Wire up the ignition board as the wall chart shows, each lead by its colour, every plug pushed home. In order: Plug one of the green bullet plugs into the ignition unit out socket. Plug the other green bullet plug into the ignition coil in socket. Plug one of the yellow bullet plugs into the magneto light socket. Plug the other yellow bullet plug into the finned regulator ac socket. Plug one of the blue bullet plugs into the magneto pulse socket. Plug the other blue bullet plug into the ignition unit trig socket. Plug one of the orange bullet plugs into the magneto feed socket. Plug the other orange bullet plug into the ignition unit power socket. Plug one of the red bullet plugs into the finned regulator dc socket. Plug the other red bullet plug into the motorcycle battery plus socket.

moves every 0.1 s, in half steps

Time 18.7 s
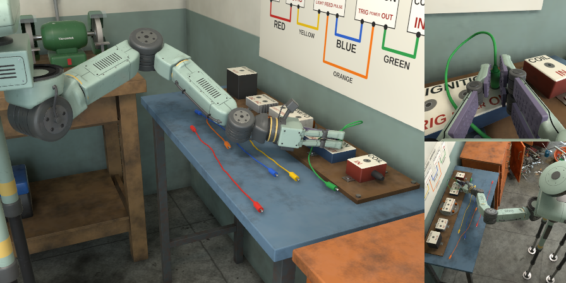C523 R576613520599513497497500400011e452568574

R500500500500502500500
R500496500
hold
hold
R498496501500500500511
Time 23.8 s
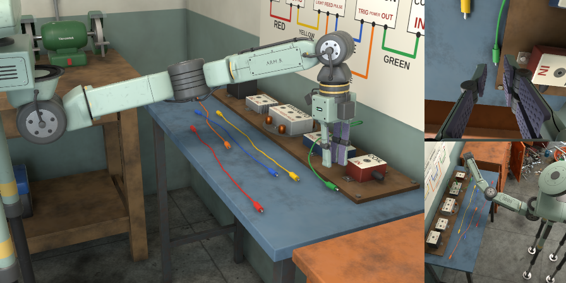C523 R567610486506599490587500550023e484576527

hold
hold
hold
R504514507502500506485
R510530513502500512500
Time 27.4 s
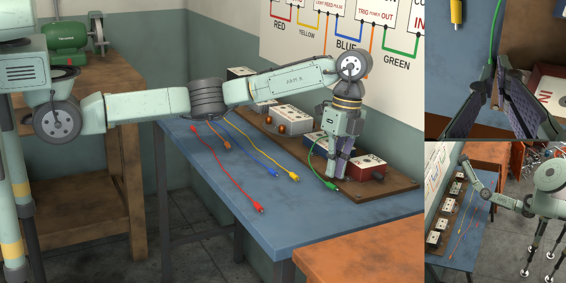C523 R569619489490599491586513550005e495588525

R507516502501502510500
R505520503e503490482
R501518502e497496505
R499510503
hold
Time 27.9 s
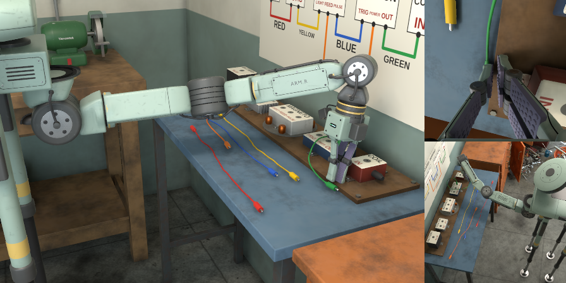C523 R570622490486599491585517549005e495586522

R493508498
R486506494
R480506489e495506525
R479506488e492498528
R479504488
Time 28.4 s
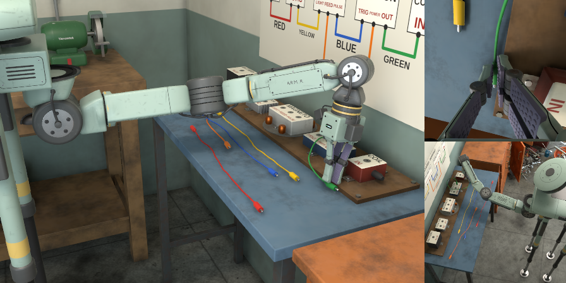C523 R567622488486599492585516550005e494586526

R482504489499500503513
R484506490e496500514
R489508493e497494511
R492510494e497496509
R494514494500500500500e495500512
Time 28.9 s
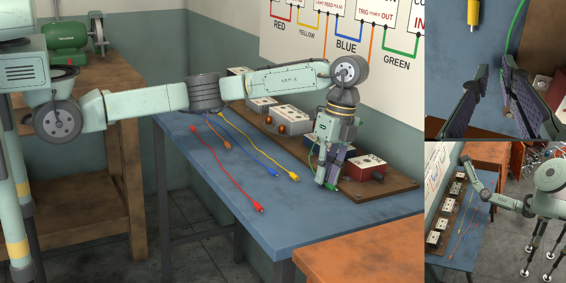C523 R563622486486599491585517550018e493585530

R490516495499500490500e484498543
R486516494498498480500e477496566
R482514495498498473500e471504574
R482512495499498475500e470514564
R487512498497500484500e483516539
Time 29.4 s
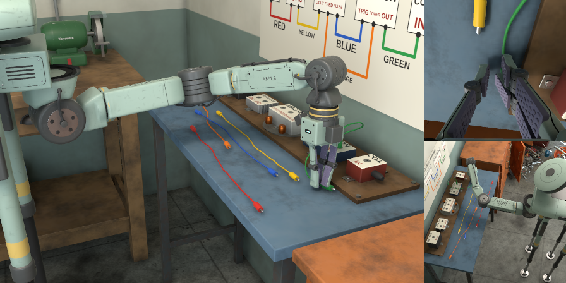C523 R560623485504599490586502550016e488585544

R496514499498500494481e493506517
Re501506502
hold
hold
hold
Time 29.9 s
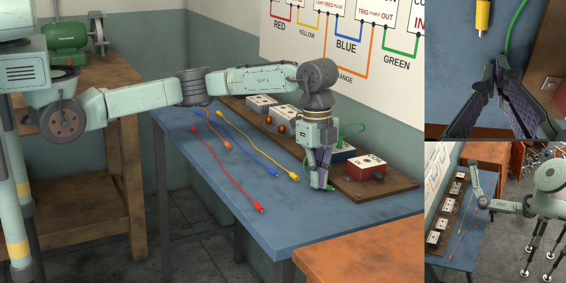C523 R559624485507599490586499550001e487587547

hold
R500494500
R500474500
R500454500
R500462500
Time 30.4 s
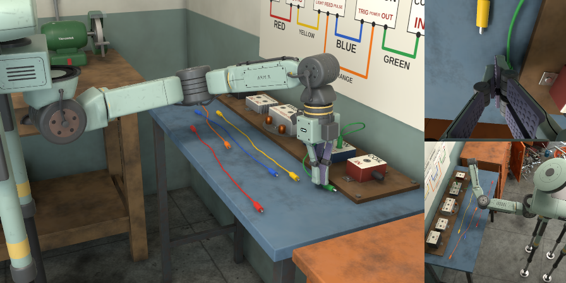C523 R559620485506599489586500550000e487584546

R500486500
hold
hold
hold
hold
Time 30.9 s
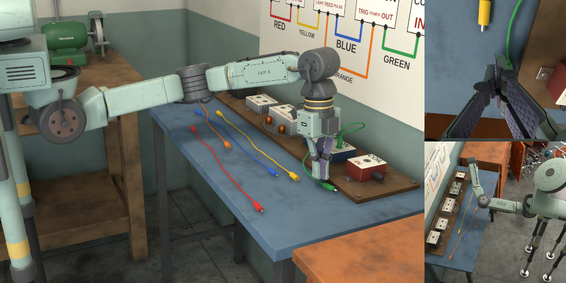C523 R559618485506599489586500550000e487583545

hold
hold
hold
hold
hold
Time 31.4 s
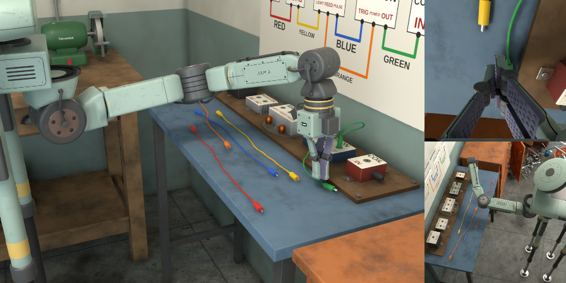C523 R559618485506599489586500550000e487584545

hold
hold
R500500513503500503517
R500500527506500505500
R502504533508500504500
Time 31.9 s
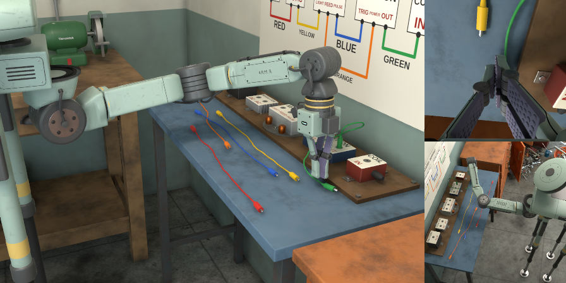C523 R559618488505600491586500550002e487583545

R501508531509500503500e497488503
R500516527511502507500
R498520521511502509500
R499522511508500506500
R501520504504500501500
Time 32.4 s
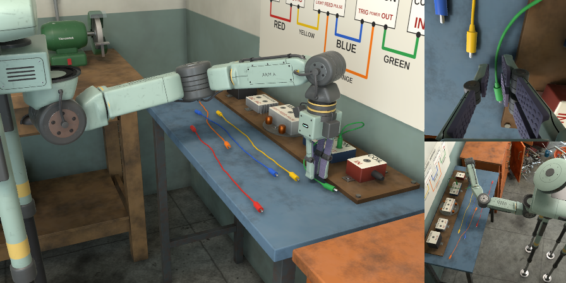C523 R559622494499600499587501550017e487582545

R500516500
R500512500
hold
hold
R500500500500500500483
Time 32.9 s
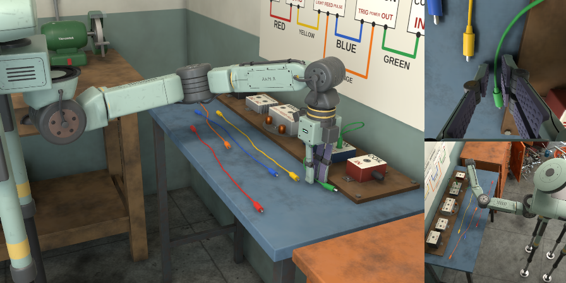C523 R559625494500600500587500550017e487583545

hold
hold
hold
hold
hold
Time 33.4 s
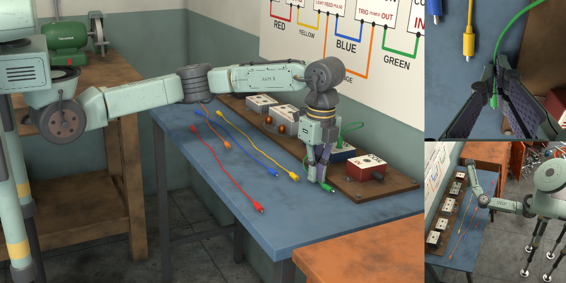C523 R559625494500600500587500550002e487583545

hold
hold
R499498498500502500500
R498490494500510500500
R494480487500518500500
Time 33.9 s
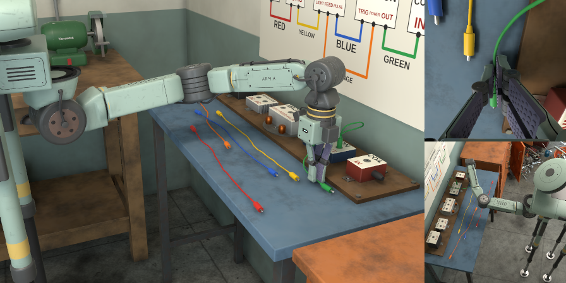C523 R559624493500600500588500547002e487583545

R492484480500522500500
R488494474500522500500
R490508476500522500500
R492516481500522500500
R495514489498514501500
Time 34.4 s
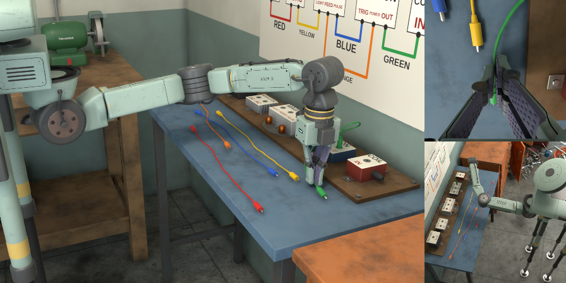C523 R557624488500600500596500529002e488584543

R499508496498506501521
R500502500
hold
hold
hold
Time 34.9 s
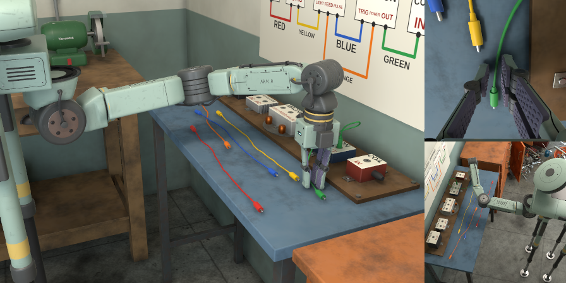C523 R556625487500600500596500526021e488584543

hold
R500496500500498500500
R503474495497494499500e496482501
R505452490492488496500
R508444479488486495500
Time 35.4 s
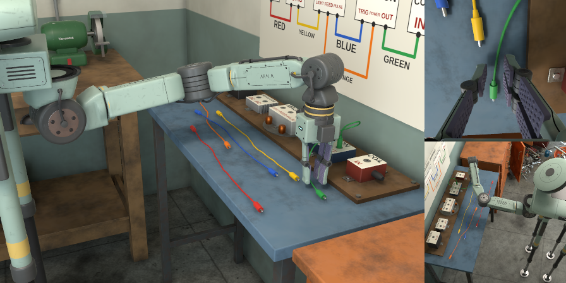C523 R557620486501600497595500530023e488581543

R513450469488486495500
R517458459491486497500
R517464455491488497500
R512478471493492498500
hold
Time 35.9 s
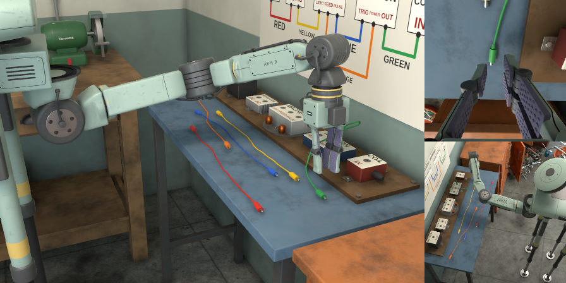C523 R560610477505599489591500541023e490578537

R500500500
hold
R498504501
R495524506500506500500
R489546512500514500500e491520526
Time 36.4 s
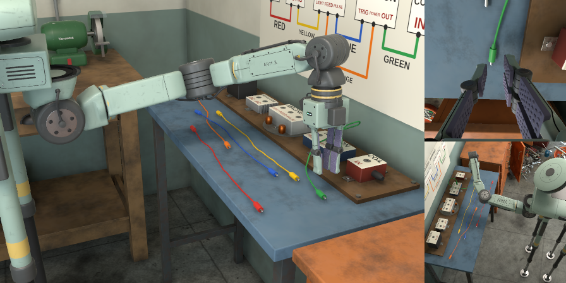C523 R560611478505599489592500540023e490579538

R489558512500518500500
R490556509500518500500
R495544504500514500500
R499534503
R500518500
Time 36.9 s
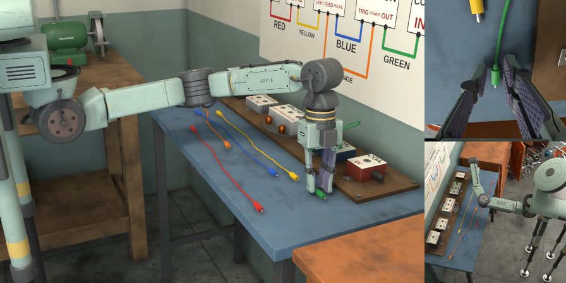C523 R558624480503599488596500528023e489586543

R500510500
hold
hold
R500502500500500500477
hold
hold
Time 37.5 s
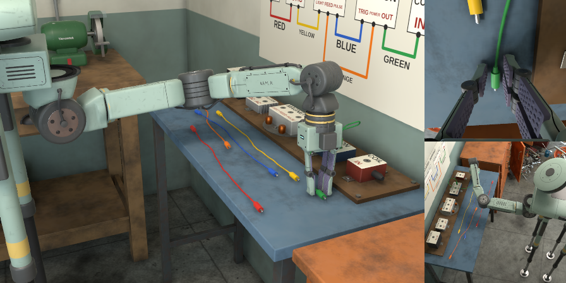C523 R558625480504599488596500528019e488587543

hold
hold
hold
hold
hold
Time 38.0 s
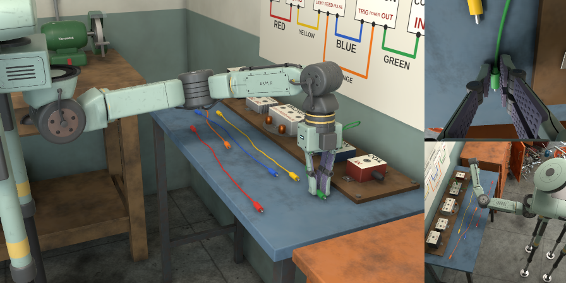C523 R558625480503599488596500528012e488587543

R500486500
R500462500
R500456500
R500474500
hold
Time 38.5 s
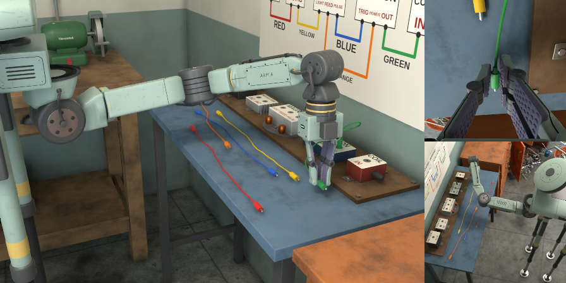C523 R558618480503599488596500528012e489584542

hold
hold
R503486501507508489500
R505472503515518481500e494470506
R509464503520522477500e491460505
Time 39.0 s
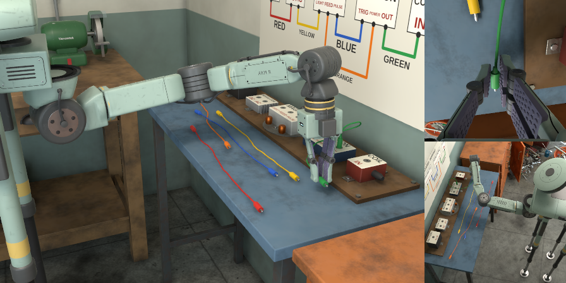C523 R559616480509599493597492522012e488581542

R514466506521524479500
R521470508521524481500
R524472511524524482500
R527474513526524483500
R531476513527522485500
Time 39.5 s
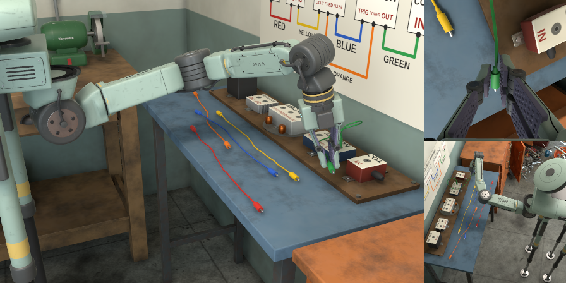C523 R564608482526596509596474497012e488573541

R534476515529520487500
R532478515530518489500
R532478515532518488500
R532480515532518490500
R527484513533516492500
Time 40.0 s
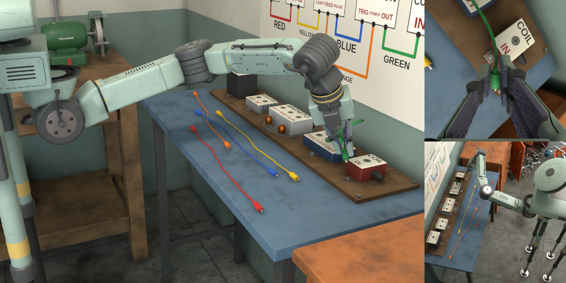C523 R573602486539588528591468473012e489566534

R527486513533514492500e501474475
R524488511534512489500
R523490512534512489500
R521494508535512491500
R521494508535510491500
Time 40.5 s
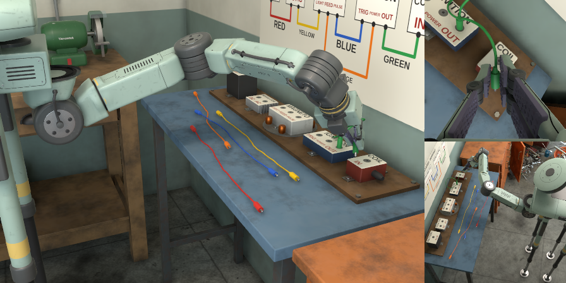C523 R579599489550572548584472453012e489562528

R518496509535510491500
R516500510537510491500
R516502510536510489500
R514504506534510489500
R514506506534510489500
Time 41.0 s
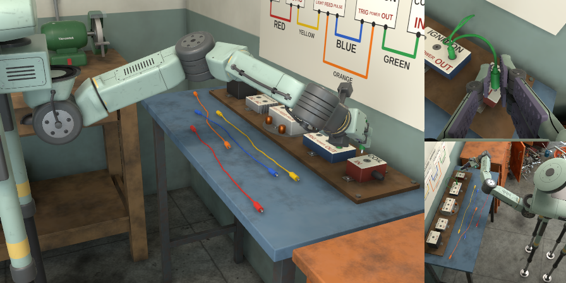C523 R583599491561549563577482439012e490561523

R513508507534510489500
R511512507534510489500e503498484
R511512507534510489500
R511514507534510489500
R508516506532508490500
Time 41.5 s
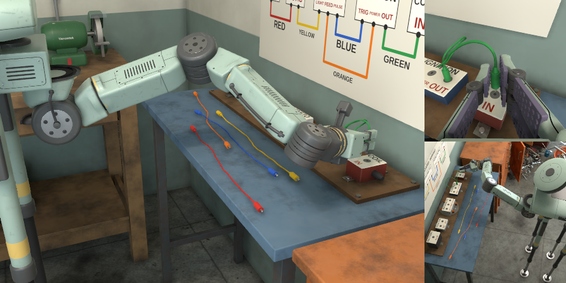C523 R586602493570522568570496429012e491562520

R505512503521504493500
R503504501
hold
hold
R503506501
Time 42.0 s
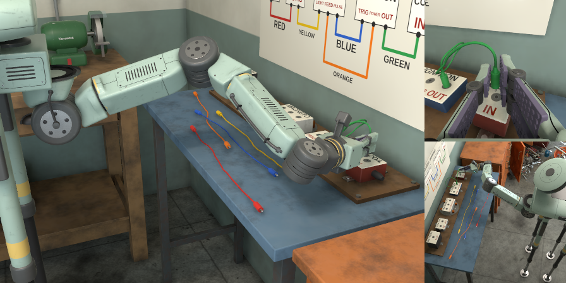C523 R587603494572513568569500428012e492563519

R503514501
R503518501
R502518499
R502520499
R500522500
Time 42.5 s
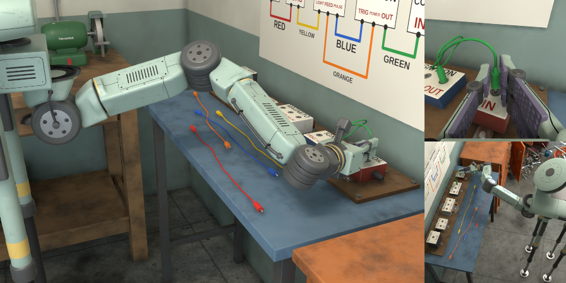C523 R588607494572513569569500428012e493566518

R501526502
R503534501497500505500
R503536503496500508500
R501538504494500508500
R501538504
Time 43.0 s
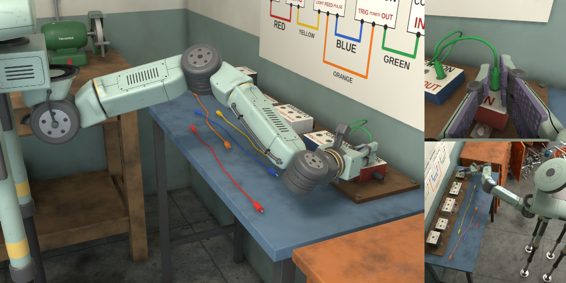C523 R588609494572512568569499428012e493568518

R501536504
R501520504498500507500
R501506502501500504500
R501502502
hold
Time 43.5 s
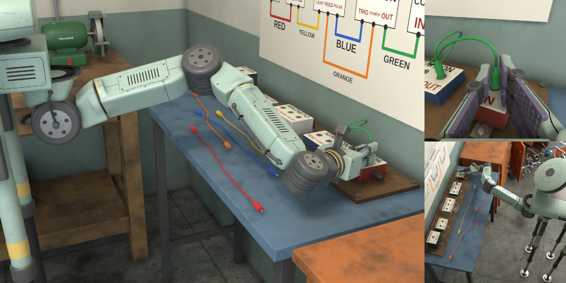C523 R588609493572512568569500428011e493568518

hold
R501508504499500503500e499496498
R501514504497500503500
R503522503497500505500
R503530503495500506500
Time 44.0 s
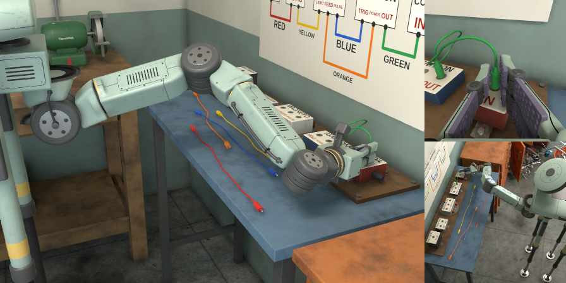C523 R588609494572513568569499427011e493567518

R503538503494500508500
R503546503
R503546503495500510500
R503544503
R503538503
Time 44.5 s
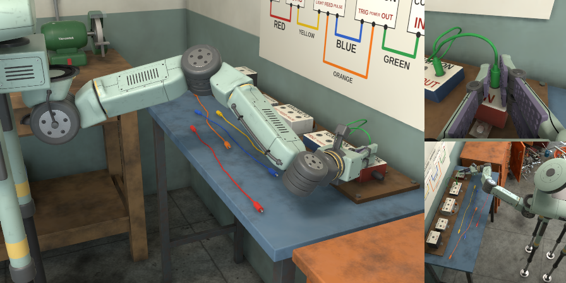C523 R588610494572513568569498428011e493568518

hold
hold
R503518501500500506500
R500502500503500503500
R500498500
hold
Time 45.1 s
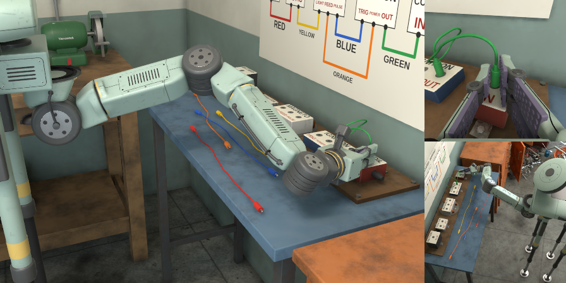C523 R588610494572514568569500428011e493568518

hold
R501498502502500499511
hold
hold
hold
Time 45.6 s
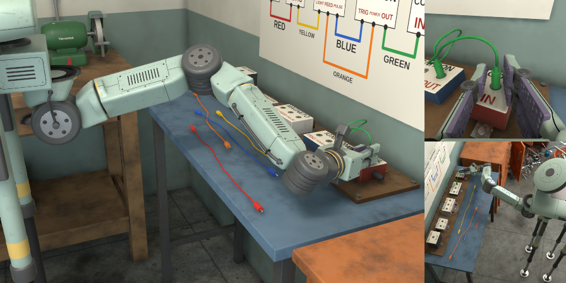C523 R588610494572513568569500428022e493568518

R499500498
hold
R491498492
R479496479
R470488470492500502500
R467482468478500509500e490472509
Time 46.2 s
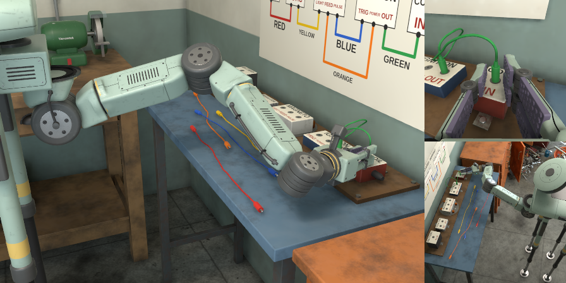C523 R584609490572515568569499427022e493566518

R467478475466500513500
R467476475462500514500
R468478477462500514500
R468478477462500514500
R466480477462498514500
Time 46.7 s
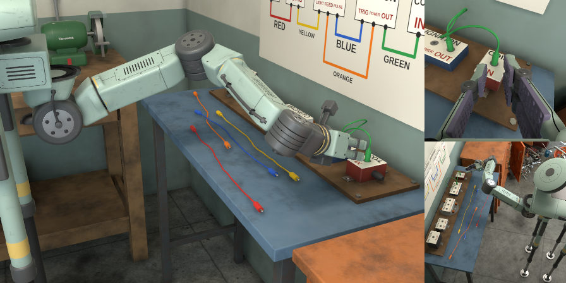C523 R575603484569544558569484430022e489560525

R466482479464498513500
R467484481464496511500
R467484483464496511500e489498531
R466486485462496512500e487496531
R467486489462494512500
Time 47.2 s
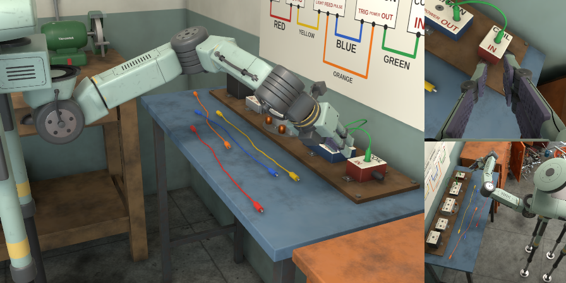C523 R566599479561567541573470439022e486559533

R466488492462494512500
R467490494464492511500
R466494500464490511500
R466496506464490511500
R469500514464488511500
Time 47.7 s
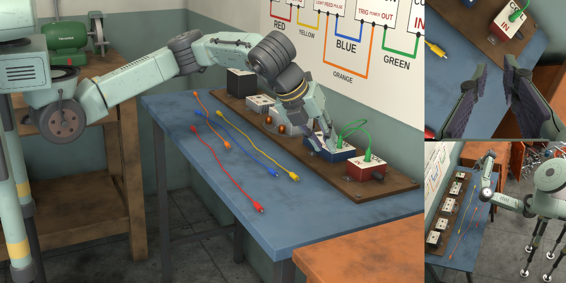C523 R557596478551584520581461456022e483563544

R469502522464486511500
R472510530466484513500
R473514540469480514500e474530552
R479518546471478515500
R481520548473476515500
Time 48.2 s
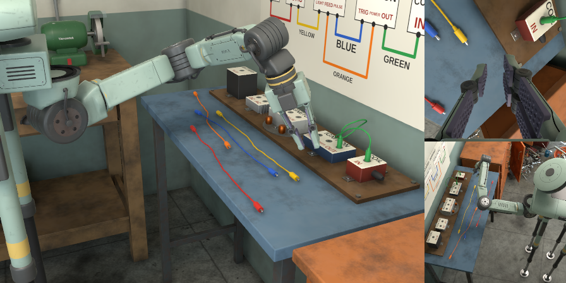C523 R550599486540592501590461482022e478571557

R485526547476472516500
R488526542478470517500
R492524534483470520500
R494522527486472521500
R496522520488470523500
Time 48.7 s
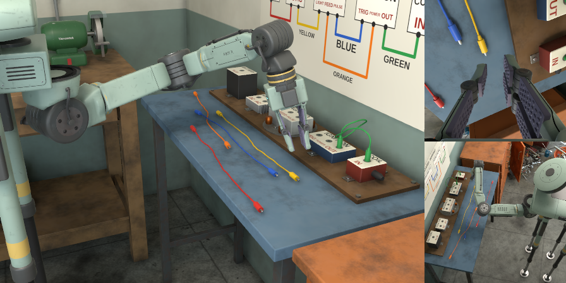C523 R548605496526596492596475512022e474579563

R497520511491470524500e508502491
R498518507494472527500e514496483
R499516504494474529500e511480482
R499514503494480523500e505476488
hold
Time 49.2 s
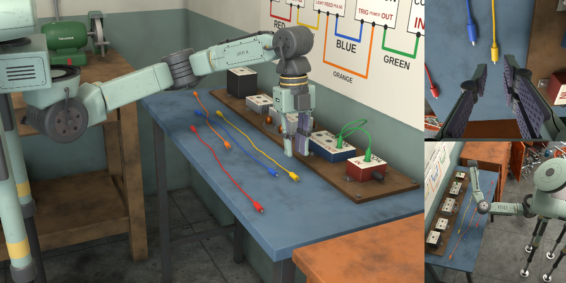C523 R547609498507599489594497535022e477577560

hold
hold
hold
R498524507
R496546514
